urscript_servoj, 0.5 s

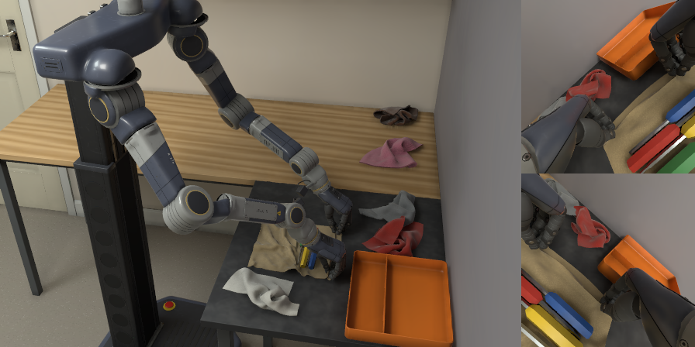R joints 20 47 -94 54 22 -31 54, 574 -46 16, 2 6 -100, 97 25 3, 0, tips 14 40 125, 20 50 126, 4 50 125, -12 47 122, -28 49 110. L joints 36 30 -74 63 12 -38 33, 560 132 16, 2 -6 -100, -99 10 -3, 0, tips 13 -40 125, 18 -52 126, 5 -50 125, -13 -47 122, -28 -49 109. Torso joints 706. Base. Camera 761 -1295 1129, -25 81 -54, 96 29 -1
servoj([0.3524, 0.8168, -1.6493, 0.9457, 0.3888, -0.5494, 0.9385]) # right
rq_move(255) # right
set_thumb([0.014, 0.040, 0.125]) # right
set_index([0.020, 0.050, 0.126]) # right
set_middle([0.004, 0.050, 0.125]) # right
set_ring([-0.012, 0.047, 0.122]) # right
set_little([-0.028, 0.049, 0.110]) # right
servoj([0.6354, 0.5173, -1.2946, 1.1048, 0.2100, -0.6630, 0.5685]) # left
rq_move(255) # left
set_thumb([0.013, -0.040, 0.125]) # left
set_index([0.018, -0.052, 0.126]) # left
set_middle([0.005, -0.050, 0.125]) # left
set_ring([-0.013, -0.047, 0.122]) # left
set_little([-0.028, -0.049, 0.109]) # left
set_torso([0.706])
set_base([0.000, 0.000, 0.0000])

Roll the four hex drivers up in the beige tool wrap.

servoj([0.4708, 0.7636, -1.6677, 1.1045, 0.2274, -0.6114, 0.9941]) # right
set_thumb([0.018, 0.063, 0.115]) # right
set_index([0.019, 0.038, 0.121]) # right
set_middle([0.005, 0.044, 0.123]) # right
servoj([0.7687, 0.4459, -1.3549, 1.2392, 0.1227, -0.6872, 0.5492]) # left
set_thumb([0.018, -0.064, 0.116]) # left
set_index([0.019, -0.038, 0.120]) # left
set_middle([0.005, -0.045, 0.123]) # left
